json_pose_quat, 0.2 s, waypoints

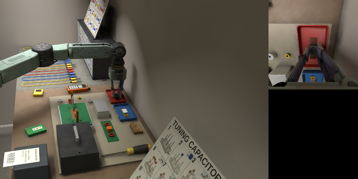R 854 216 37, -1 0 -100, 100 0 -1, 21. Base. Camera 473 -1078 750, 31 84 -45, 95 -31 7
{"arm": {"position": [0.854, 0.216, 0.037], "rotation": [0.002, -0.707, -0.708, 0.002], "gripper": 0.021}, "base": [0.000, 0.000, 0.000]}

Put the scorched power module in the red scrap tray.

{"arm": {"position": [0.854, 0.216, 0.036], "rotation": [0.002, -0.707, -0.708, 0.001], "gripper": 0.033}}
